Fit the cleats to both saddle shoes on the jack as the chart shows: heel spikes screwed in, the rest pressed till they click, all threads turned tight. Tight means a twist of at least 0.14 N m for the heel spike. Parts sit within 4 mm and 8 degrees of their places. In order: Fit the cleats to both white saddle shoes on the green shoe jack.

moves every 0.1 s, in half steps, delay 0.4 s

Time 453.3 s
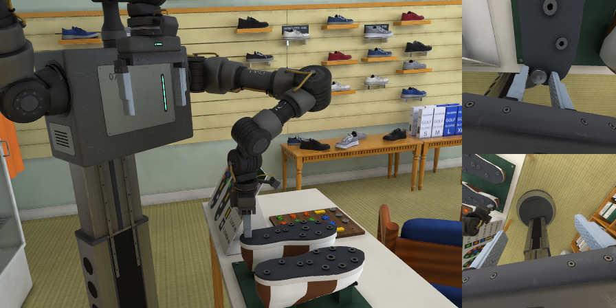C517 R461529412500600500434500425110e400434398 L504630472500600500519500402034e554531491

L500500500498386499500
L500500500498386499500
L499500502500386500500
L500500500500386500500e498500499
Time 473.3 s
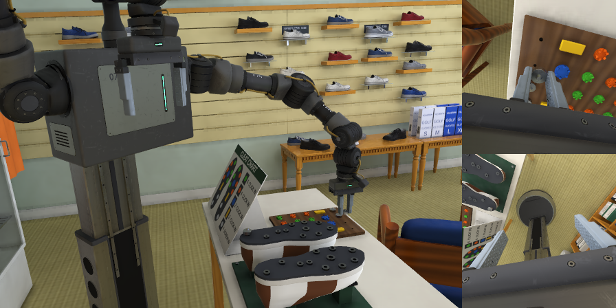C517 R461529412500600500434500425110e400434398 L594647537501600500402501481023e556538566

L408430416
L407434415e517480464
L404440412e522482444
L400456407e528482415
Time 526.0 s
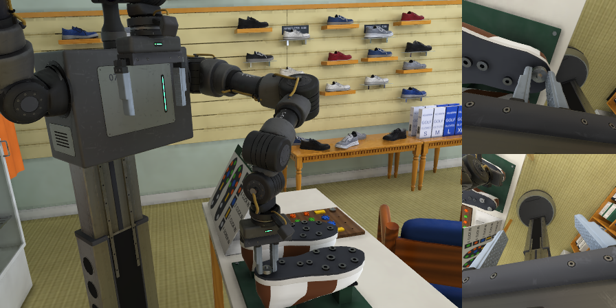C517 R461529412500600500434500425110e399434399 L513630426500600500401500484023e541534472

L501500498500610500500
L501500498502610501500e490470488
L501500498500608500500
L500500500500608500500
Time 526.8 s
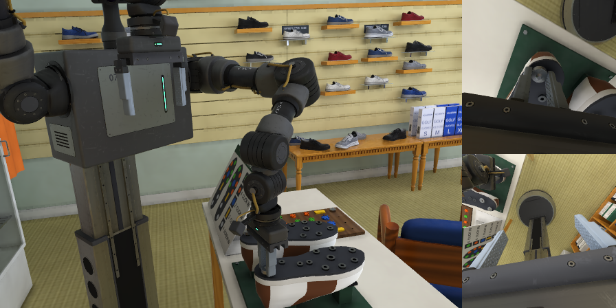C517 R461529412500600500434500425110e399434399 L513630425500600499477501597023e538524468

Re496502503 L500500500500608500500e498504499
Re497498501 L500500500502608501500e500504500
L500502500501608498500
L500502500500610500500e499500497
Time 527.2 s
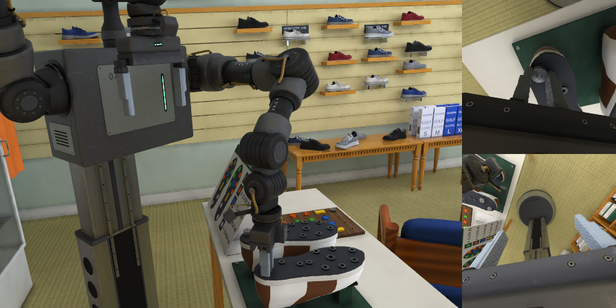C517 R461530412500600500434500425110e399434399 L513630425500600499552500585023e536520466

L500502500500610500500e501500498
L502502501500610500500e503508504
L502502501500608500500
L502502501501608498500e499502497
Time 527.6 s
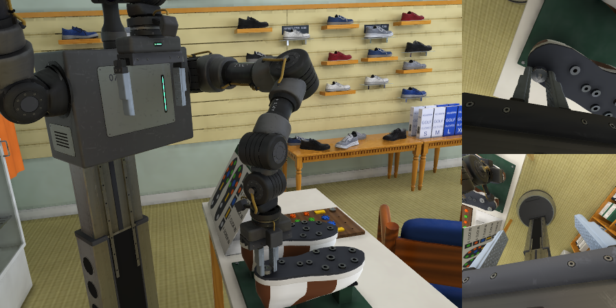C517 R461529412500600500434500425110e399434399 L513630425500600500597500525023e536520465

L502502501501608498500e499502497
L502502501500610500500e504504502
L502502501500606500500e500500500
L502502501500598500500e502502501
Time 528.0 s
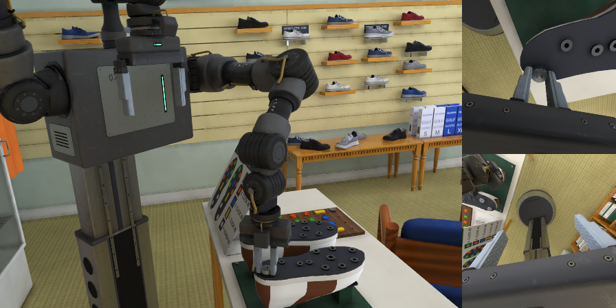C517 R461529412500600500434500425110e399434399 L512630425500600500586500450023e536520465

L502502501500588500500
L502502501500574500500
L502502501500560500500
L502502501500548500500
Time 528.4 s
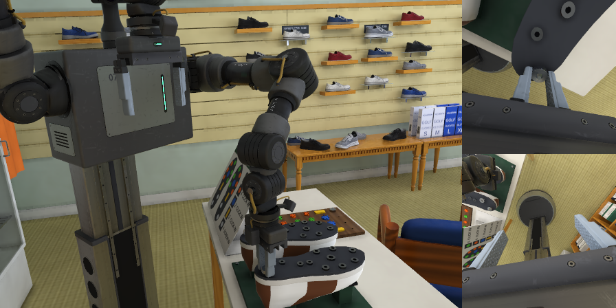C517 R461529412500600500434500425110e399435399 L512630425500600500528500404023e536520465

L503502499500536500500
L503502499500522500500
hold
hold
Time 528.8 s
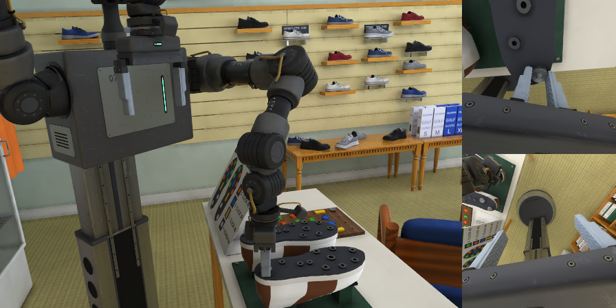C517 R461529412500600500434500425110e399435399 L512630426500600500480500402023e535518464

L500500500500500500500
hold
hold
hold
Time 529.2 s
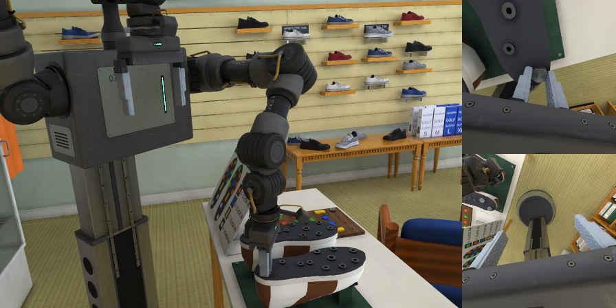C517 R461529412500600500434500425110e399435399 L512630426500600500467500406023e534517464

hold
L501500498500500500511
hold
hold
hold
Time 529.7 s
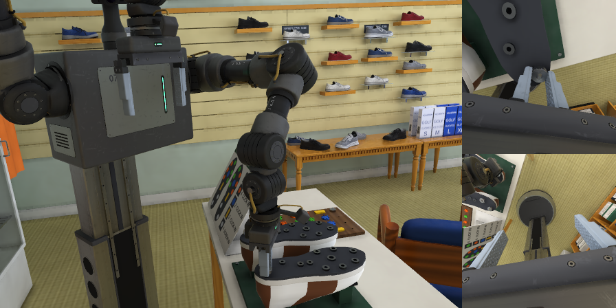C517 R461529412500600500434500425110e399435399 L512630426500600500467500406023e534517464

L500494500
L501480503
L506464514501488498500
L520454535501464498500
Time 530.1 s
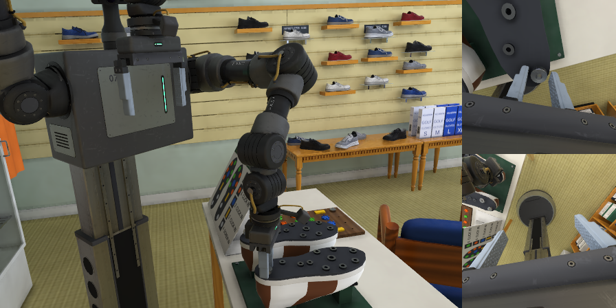C517 R461529412500600500434500425110e399435399 L512630425500600500467500406034e534517464

L535458559500440500500
L546476580499428502500e572500587
L553492593500420500500e574518597
L556500599500414500500
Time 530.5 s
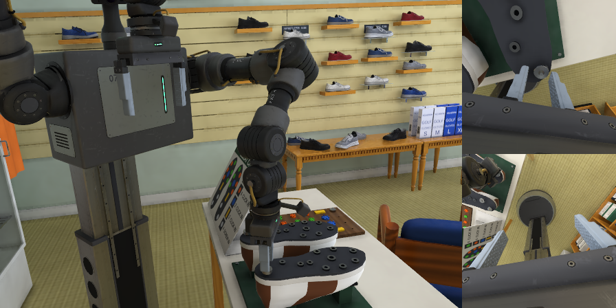C517 R461529412500600500434500425110e399435399 L514624428500600500477500403034e537512467

L556500597500408500500
L553500597500404500500
L551500597500400500500
L552500595500396500500
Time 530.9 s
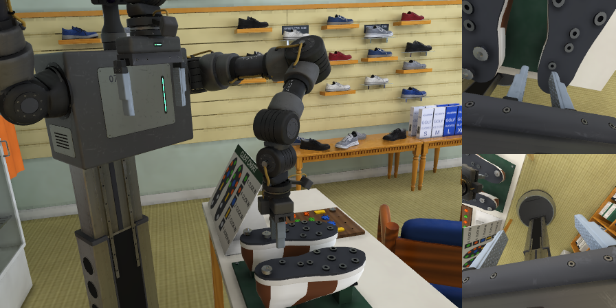C517 R462529412500600500434500425110e399435399 L525621446500600500532500405034e551513486

L556500597502392501500e531520622
L556500597502390501500
L556500599500386500500
L554500596501386498500
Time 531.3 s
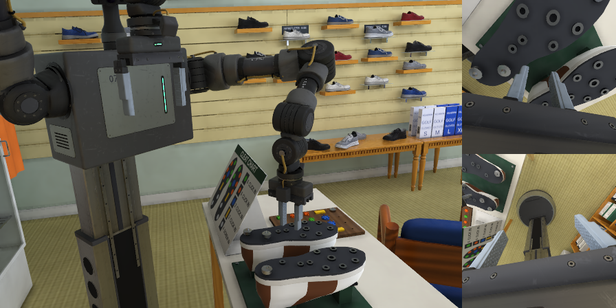C517 R461529412500600500434500425110e399435399 L536621466500600499586500450034e561516509

L554500596501384498500
L552504595500384500500
Re500502500 L554510596500382500500e483506606
L554516596500384500500
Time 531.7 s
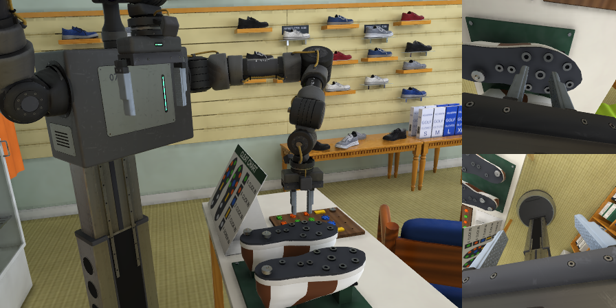C517 R461529412500600500434500425110e399434399 L549621488500600500593500536034e564519535

L555520594500384500500
L553524593500384500500
L551528592502388501500
L551530592503392499500
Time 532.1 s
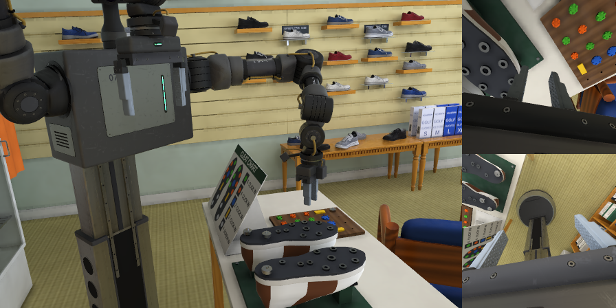C517 R461529412500600500434500425110e399435399 L558622505500600499545501589034e561521557

L551532592501394498500e474512554
L552534590501396498500e477508544
L554532591500400500500e478510538
L553532593500404500500e482512531
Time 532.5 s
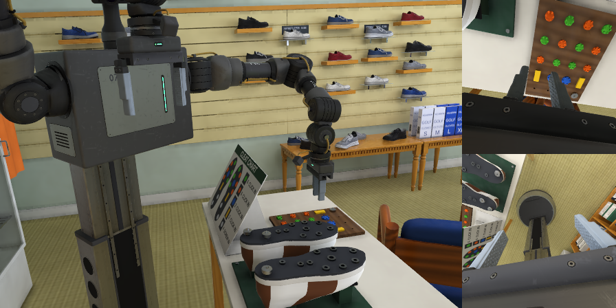C517 R461529412500600500434500425110e399435399 L569628525500600500466500594034e555525573

L553534593501410498500
L551536592501416498500
L550542587501422498500
L543556577500428500500
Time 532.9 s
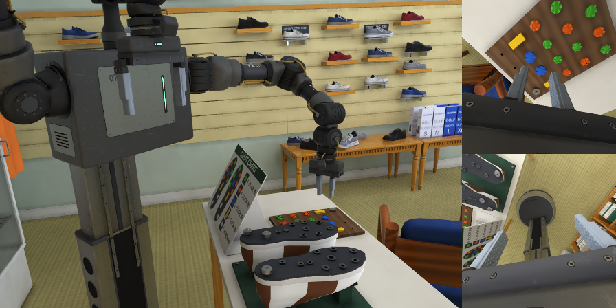C517 R461529412500600500434500425110e399435399 L580635543499600500413500549034e551527581

L535566559500444500500
L519568533501472498500
L508558511
L500538500
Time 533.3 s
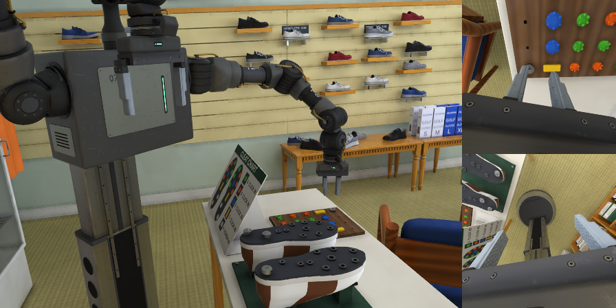C517 R461529412500600500434500425110e399435399 L590644561499600500400499494034e550532581

L498518499
hold
hold
hold
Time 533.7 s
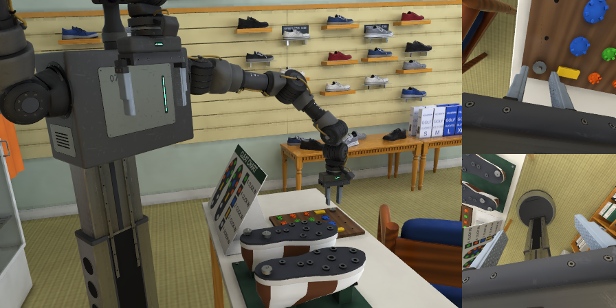C517 R462529412500600500434500425110e399435399 L593656566500600500402500481034e552540576

L501512498
L501526498
L500528500
L500520500500500500466
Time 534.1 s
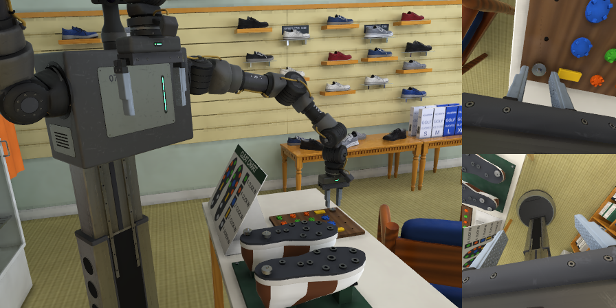C517 R461529412500600500434500425110e399435399 L593657566500600500402500481034e552540575

hold
hold
L500500500
L500498500
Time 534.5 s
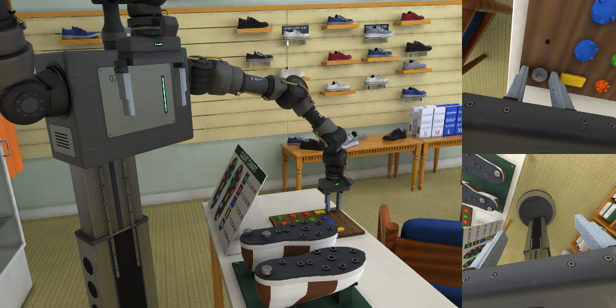C517 R461529412500600500434500425110e399435399 L593661565500600500402500481034e552544573

L500486500
L499468497e500468513
L494444490500498500500
L485428476
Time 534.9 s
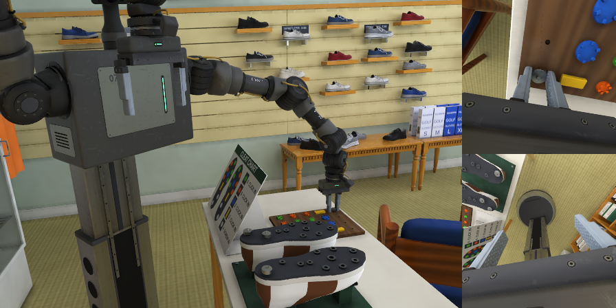C517 R461529412500600500434500425110e399435399 L593662566500600500402500481023e552544572

L470424449500498500500
L457428419499498502500
L446438400499498502500
L444448392501496503500
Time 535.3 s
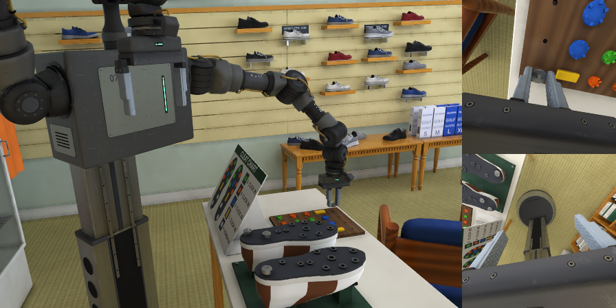C517 R461529412500600500434500425110e399435399 L592652563501600500402501480023e552536578

L442454391
L442454391500496500500e520486465
L444452392500496500500e525482457
L444452392
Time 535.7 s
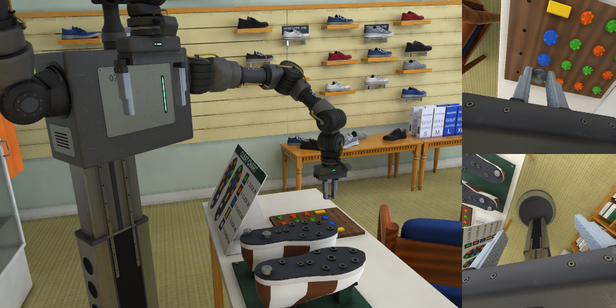C517 R461529412500600500434500425110e399435399 L582639545501600500402501478023e551530581

L441456393501498503500
L440458390499496502500
L441466388499496502500
L440472385500496500500e530490394
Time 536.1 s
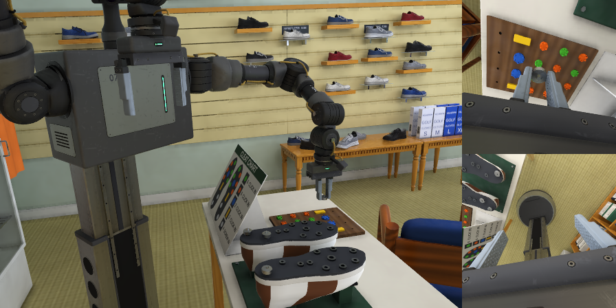C517 R461530412500600500434500425110e399435399 L570629523501600500403501476023e556527572

L440484385500496500500e525496382
L440492385500496500500e518502379
L438500384e509508370
L437500386499496502500
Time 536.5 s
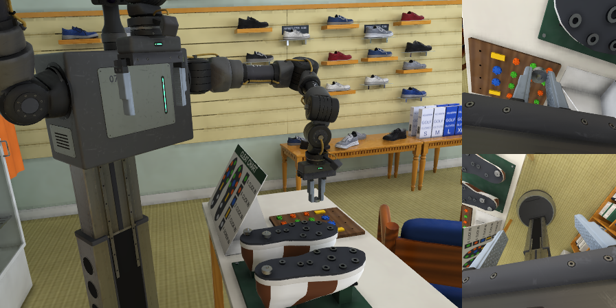C517 R461529412500600500434500425110e399435399 L558622500500600500404500473023e562526554

L438498384
L437498386500496500500e483500369
L438500384e472486364
L440500385500498500500e463486368
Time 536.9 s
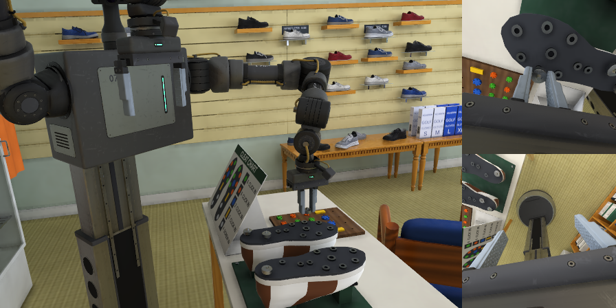C517 R461529412500600500434500425110e399435399 L546621477500600500404500471023e564527528

L441502388500498500500e456500380
Re500498500 L444508396e453512396
L456520421e457522421
L471532447e467526447
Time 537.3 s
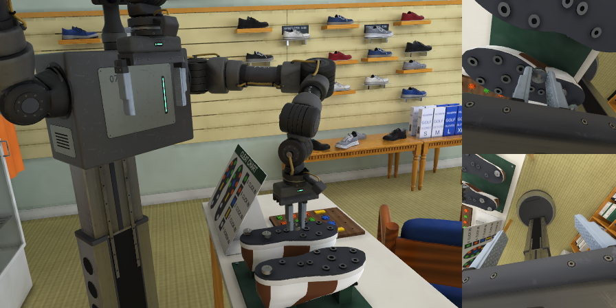C517 R461529412500600500434500425110e399435399 L533621453500600500405500469023e558525501

L488534476
L498520495
L502508501
hold
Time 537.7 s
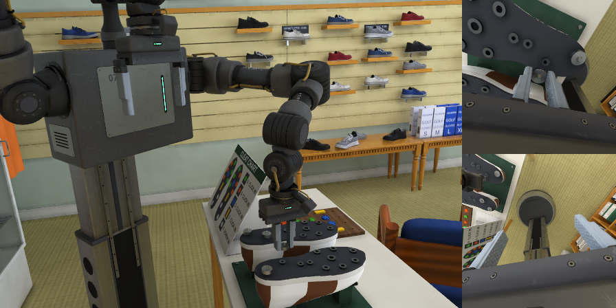C517 R461529412500600500434500425110e399434399 L523625436500600501405500468023e550529483

hold
hold
hold
L500504500
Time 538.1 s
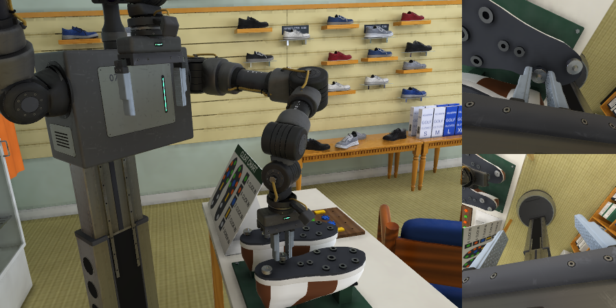C517 R461529412500600500434500425110e399434399 L523627435500600500405500468023e549531482

L501506503
L499510502
L500510500
L500510500
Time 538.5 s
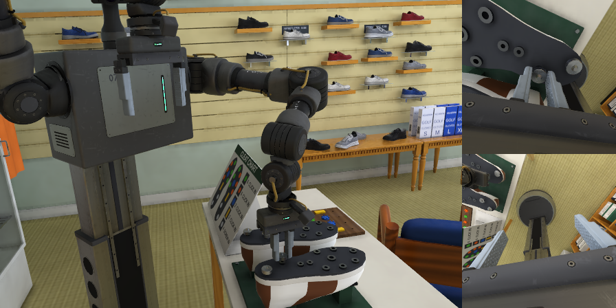C517 R461529412500600500434500425110e399434399 L523628435500600500405500468023e549531482

L500506500498506499500
L500508500500542500500
L500508500500584500500e498484495
L500508500500608500500e494476486
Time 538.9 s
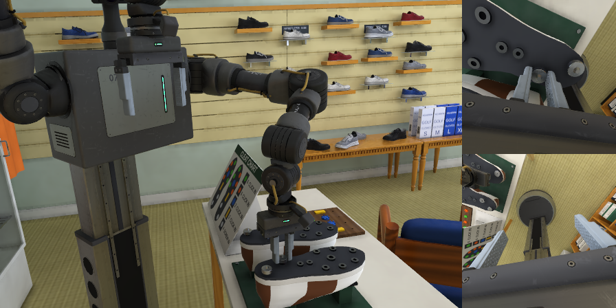C517 R461529412500600500434500425110e399434399 L523629435500600500405500468023e549533482

L500508500500612500500
L502506501502612501500
L502506501502614501500
L502506501500614500500e492476485
